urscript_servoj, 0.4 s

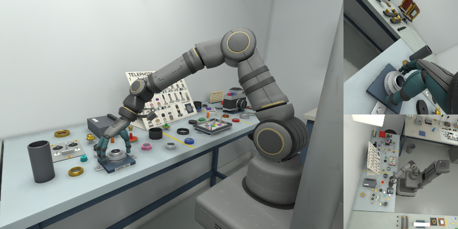R joints 4 27 38 101 22 39 -73, 417 295 34, 1 -1 -100, 6 100 -1, 68, tips 13 -1 105, 20 79 105, 5 80 106. Torso joints 462. Base. Camera -101 502 314, 74 -62 -27, -64 -77 2
servoj([0.0696, 0.4645, 0.6695, 1.7592, 0.3895, 0.6851, -1.2805])
rq_move(40)
set_thumb([0.013, -0.001, 0.105])
set_index([0.020, 0.079, 0.105])
set_middle([0.005, 0.080, 0.106])
set_torso([0.462])
set_base([0.000, 0.000, 0.0000])

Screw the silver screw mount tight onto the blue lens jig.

servoj([-0.0617, 0.8706, 0.7387, 1.1839, 0.0822, 1.4086, -1.8366])
rq_move(39)
set_thumb([0.012, -0.002, 0.105])
set_base([0.000, 0.000, 0.0001])
